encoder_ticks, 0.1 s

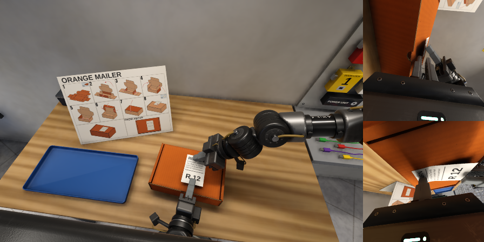R joints 74 28 -108 115 -31 -19 76, 415 -13 96, 6 62 -78, -99 10 0, 0. L joints -18 3 -73 115 66 -7 -111, 316 -3 99, 96 -14 -26, 25 -3 97, 10. Torso joints 859. Base. Head 7 53. Camera 124 8 697, 60 7 -79, 12 -99 0
2893,2371,818,3356,1693,1836,2913,0,1847,2086,1213,3353,2801,1967,784,10,859,0,0,2048,2127,2647

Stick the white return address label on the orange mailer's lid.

2890,2367,816,3349,1692,1837,2911,0,1844,2088,1211,3356,2801,1968,782,10,858,0,0,2048,2127,2646
